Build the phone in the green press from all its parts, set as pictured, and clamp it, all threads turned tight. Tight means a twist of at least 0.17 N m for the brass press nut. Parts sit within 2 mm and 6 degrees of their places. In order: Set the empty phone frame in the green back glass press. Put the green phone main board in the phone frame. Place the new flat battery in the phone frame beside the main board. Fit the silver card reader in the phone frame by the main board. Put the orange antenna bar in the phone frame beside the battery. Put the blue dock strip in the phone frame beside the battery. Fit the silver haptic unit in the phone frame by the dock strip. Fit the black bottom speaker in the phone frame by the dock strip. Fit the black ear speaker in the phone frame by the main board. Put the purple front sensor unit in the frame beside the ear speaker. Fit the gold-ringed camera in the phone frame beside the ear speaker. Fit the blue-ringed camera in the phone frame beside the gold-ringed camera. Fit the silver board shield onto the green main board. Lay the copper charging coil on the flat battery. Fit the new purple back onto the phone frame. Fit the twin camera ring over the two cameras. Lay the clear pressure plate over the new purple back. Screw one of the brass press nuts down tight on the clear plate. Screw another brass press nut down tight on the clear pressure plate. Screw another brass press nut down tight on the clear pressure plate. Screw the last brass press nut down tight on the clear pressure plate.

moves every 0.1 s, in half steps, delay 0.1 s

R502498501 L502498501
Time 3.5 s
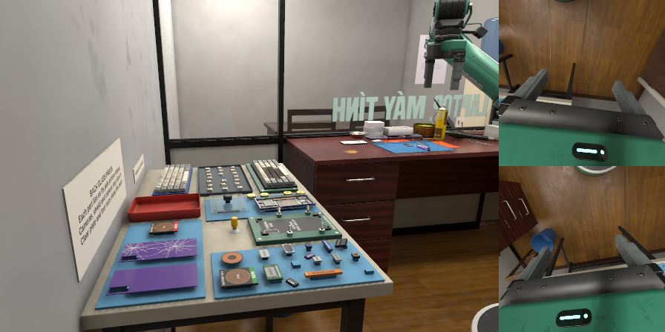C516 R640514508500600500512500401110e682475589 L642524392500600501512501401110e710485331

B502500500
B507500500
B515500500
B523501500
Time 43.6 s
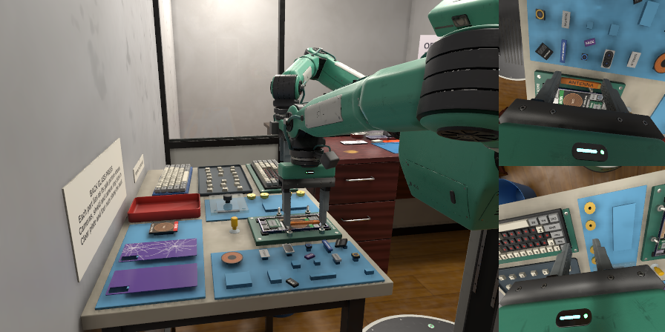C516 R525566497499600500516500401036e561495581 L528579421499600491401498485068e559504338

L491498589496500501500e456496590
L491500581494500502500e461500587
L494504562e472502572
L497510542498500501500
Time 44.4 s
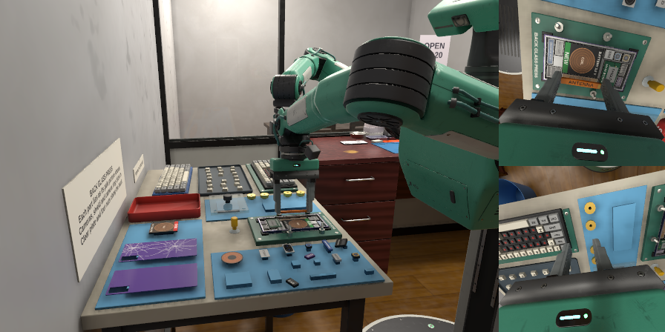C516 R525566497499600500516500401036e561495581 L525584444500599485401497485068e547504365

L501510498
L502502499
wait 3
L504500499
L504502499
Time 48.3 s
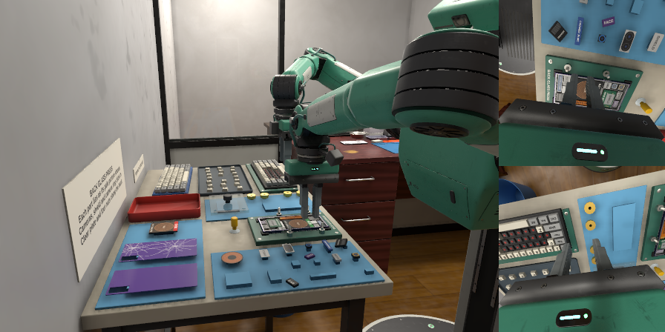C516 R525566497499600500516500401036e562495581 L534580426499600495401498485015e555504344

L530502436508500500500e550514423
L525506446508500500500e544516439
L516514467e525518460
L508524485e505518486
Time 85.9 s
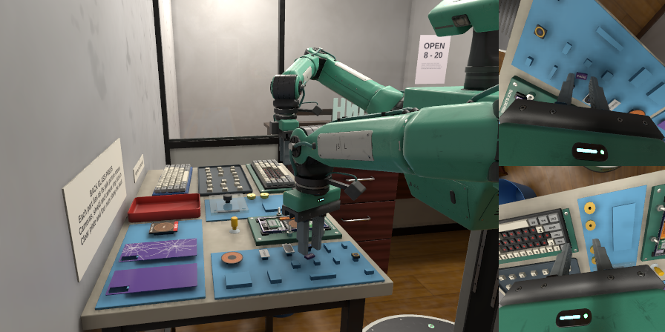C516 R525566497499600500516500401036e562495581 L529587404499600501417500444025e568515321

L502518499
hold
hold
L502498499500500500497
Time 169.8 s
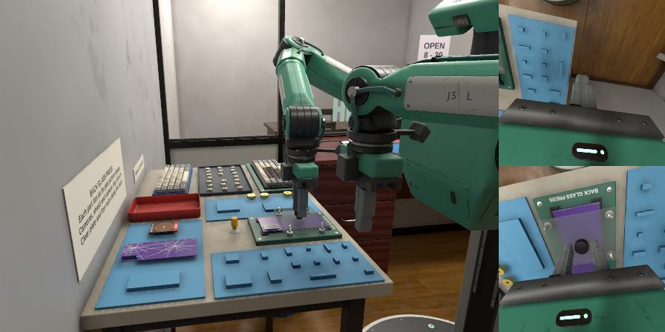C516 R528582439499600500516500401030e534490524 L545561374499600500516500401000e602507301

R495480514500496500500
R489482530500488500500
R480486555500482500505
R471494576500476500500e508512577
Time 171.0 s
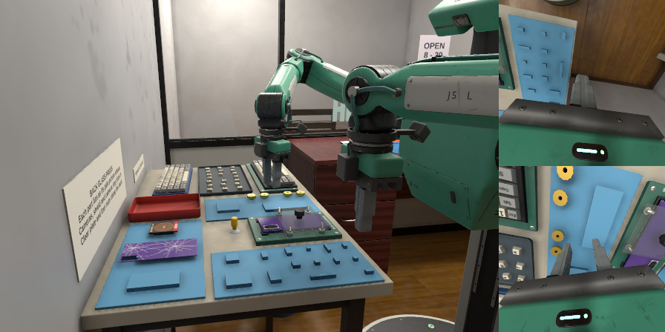C516 R513577479499600499554500416035e545497563 L545561374499600500516500401000e602507301

R485516537502486499500
R494532518502494499500
R499538504
R502532501
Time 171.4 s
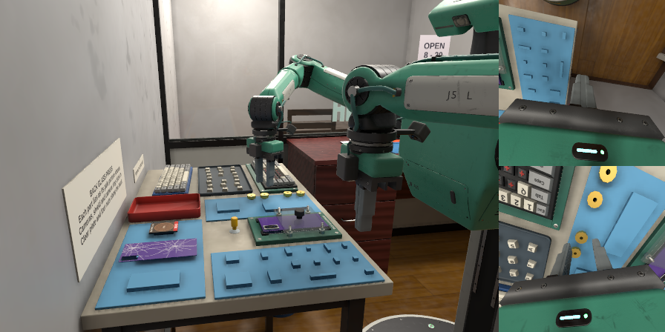C516 R509581488500600500563500422035e547502570 L545561374499600500516500401000e602507301

R502520499
R502508499 L502498501
hold
hold
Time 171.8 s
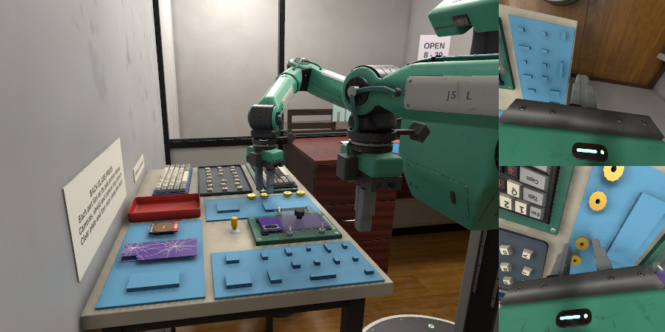C516 R509586488500600500563500422035e546504569 L545561374499600500516500401000e602507301

hold
hold
R502498499
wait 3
R502510501
R502520501500498500500
R502522501e492508494
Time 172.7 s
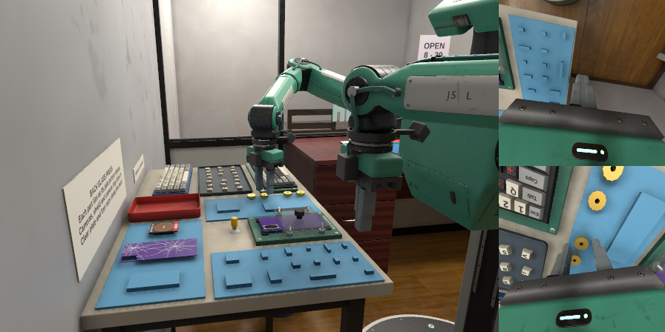C516 R509587488500600500563500422035e546504569 L545561374499600500516500401000e602507301

R500516500e494502493
R500510500
hold
R502498501
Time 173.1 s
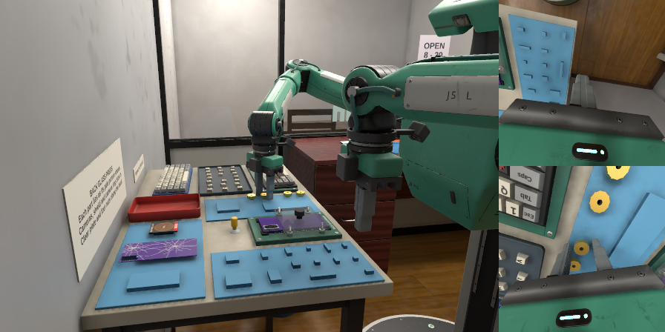C516 R509591488500600500563500423035e545505568 L545561374499600500516500401000e602507301

R502498501501500502484
hold
hold
hold
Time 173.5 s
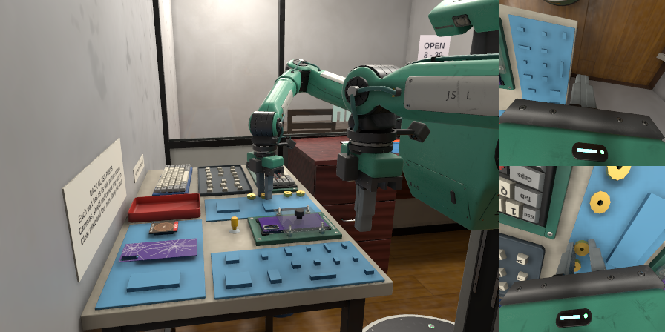C516 R509591488499600500563501423023e545505568 L545561374499600500516500401000e602507301

R502498499498500501495
hold
R502498501500500500500
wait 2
R500484500
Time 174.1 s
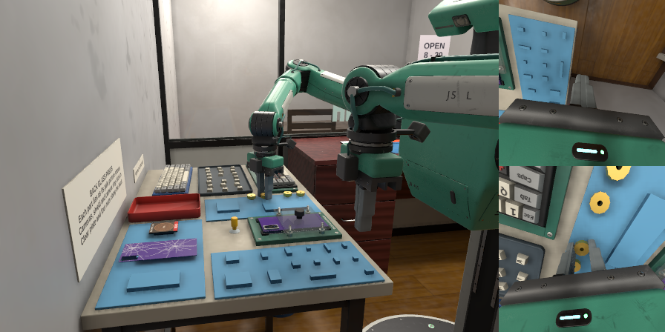C516 R509591488499600500563501423023e545505569 L545561374499600500516500401000e602507301

R500466500
R502446499
R503436497
R507446486500496500500e506472490
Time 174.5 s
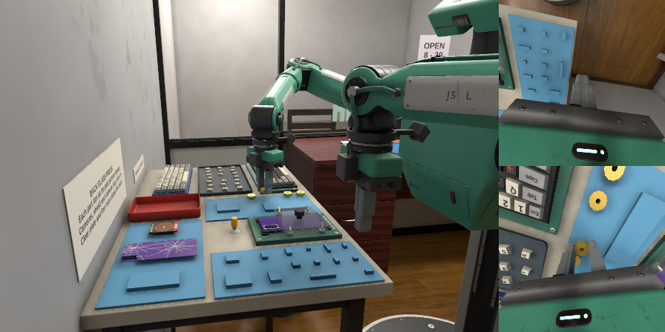C516 R509585488499600500563501423023e546503569 L545561374499600500516500401000e602507301

R509464471500492500500
R512482445500486500500
R517494423500482500500
R521500407500480500500e460490422
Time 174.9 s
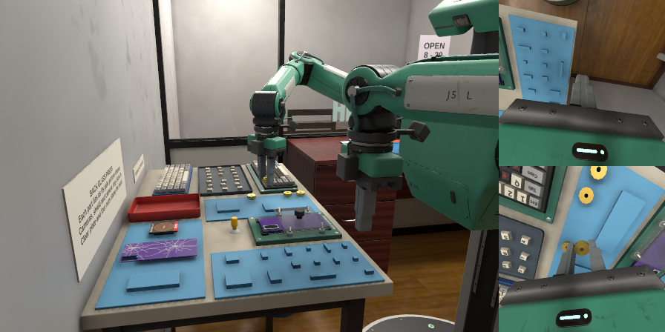C516 R510577482499600500568501426023e545499565 L545561374499600500516500401000e602507301

R523498399498480501500e462488413
R524498396498480501500e463492408
R524498396498480501500e467496407
R525500398498480501500e471500406
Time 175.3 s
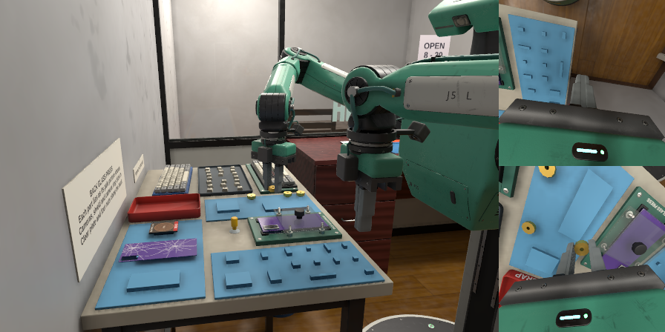C516 R514577461499600500578501437023e537496547 L545561374499600500516500401000e602507301

R523498399498480501500e477502405
R523498401498480501500
R524498403498480501500
R520498420499482502500
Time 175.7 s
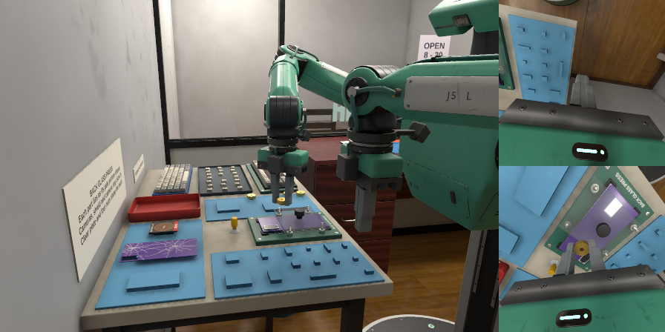C516 R518577439499600499586500449023e532496527 L545561374499600500516500401000e602507301

R515500440499484502500
R508510467498490501500e496508462
R505520486
R501522498500498500500
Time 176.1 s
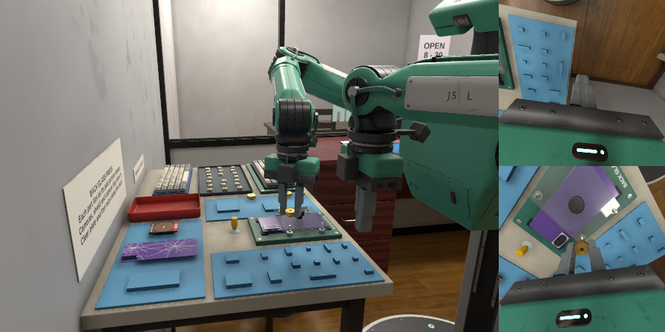C516 R520578425498600499591501459023e530498515 L545561374499600500516500401000e602507301

R502520501
R501512502
hold
hold
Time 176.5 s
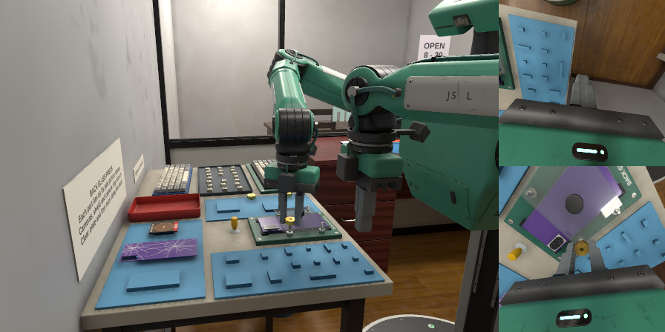C516 R520582424499600499592501460023e529500513 L545561374499600500516500401000e602507301

hold
hold
hold
R501498504
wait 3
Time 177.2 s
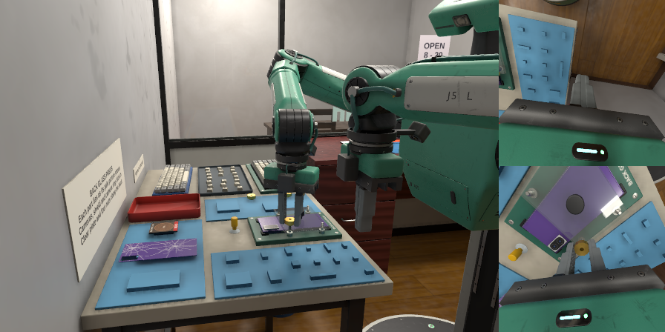C516 R520582425498600499592501460023e529500513 L545561374499600500516500401000e602507301

R503506503
R501512504502508499490
R501510504502546499500
R502502501500588500500e509480487
R501502502500610500500
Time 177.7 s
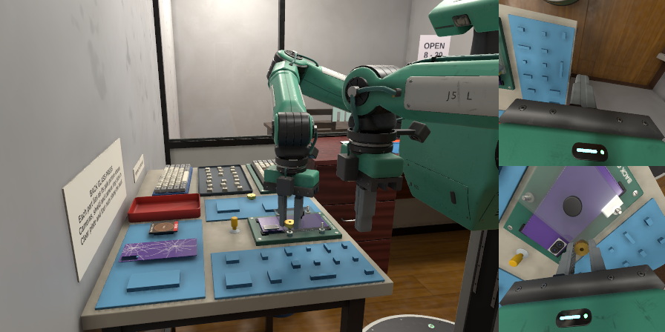C516 R520584425499600500585501448022e529500513 L545561374499600500516500401000e602507301

R501502502500614500500e514470484
R501502504500616500500
R501502504500616500500e518466481
R501502504500616500500
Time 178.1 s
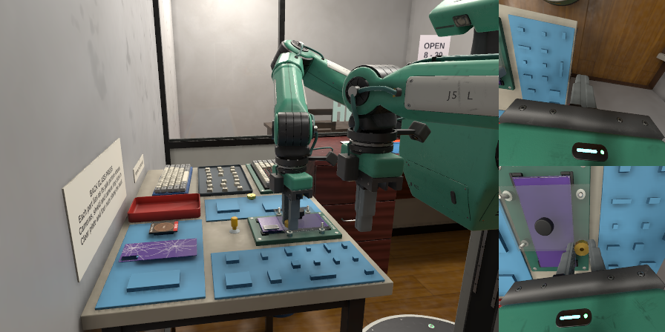C516 R520584425499600500521500402022e532493510 L545561374499600500516500401000e602507301

R501502504500616500500e521466478
R501502504500616500500
R501502504500614500500e526464472
R499502504500616500500
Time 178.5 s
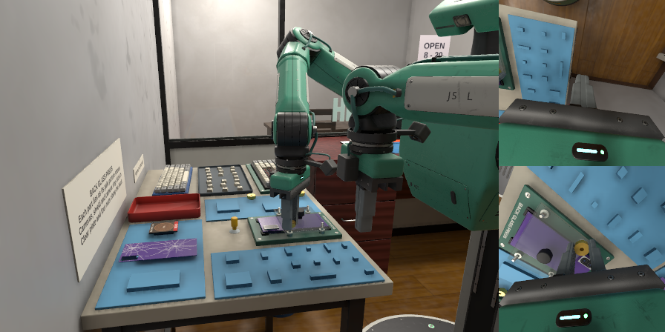C516 R520584424499600500441499419022e536485505 L545561374499600500516500401000e602507301

R499502504500616500500
R499502504501616502500e533462462
R499502504501616502500e527470468
R499502504500616500500e515486479
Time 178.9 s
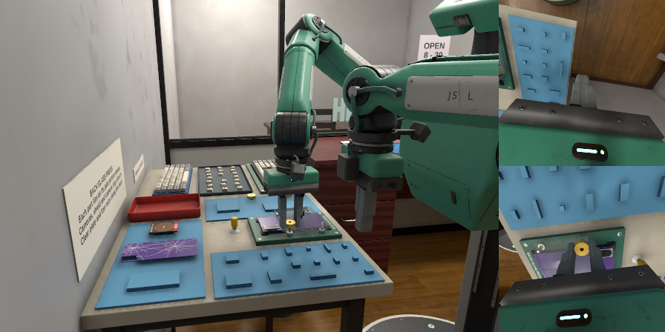C516 R521584424499600499401499489022e543477499 L545561374499600500516500401000e602507301

R500502506500614500500e509494487
R500502506500614500500e502500493
R500502506500616500500e498502494
R499502504500616500500e495506497
